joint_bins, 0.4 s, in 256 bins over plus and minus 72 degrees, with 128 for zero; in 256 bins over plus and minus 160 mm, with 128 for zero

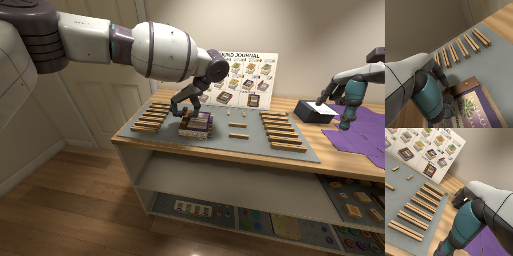R joints 149 70 -99 113 -104 71 -133, 742 -351 173, 0 0 -100, 100 0 0, 84, tips 21 -14 152, 22 129 153, 8 53 95. L joints 146 26 -114 91 93 -106 154, 788 145 59, 0 -5 -100, 9 -99 5, 10, tips 24 -36 133, 26 -80 135, 9 -54 93. Torso joints 270. Base. Camera 266 16 412, 78 15 -61, 18 -98 0

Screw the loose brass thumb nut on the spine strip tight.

128 128 128 128 128 128 128 144 128 139 129 128 121 129 128 128 128 128 128 128 128 128 128 128 9 128 124 128 129 132 128 128 128 128 128 128 128 128
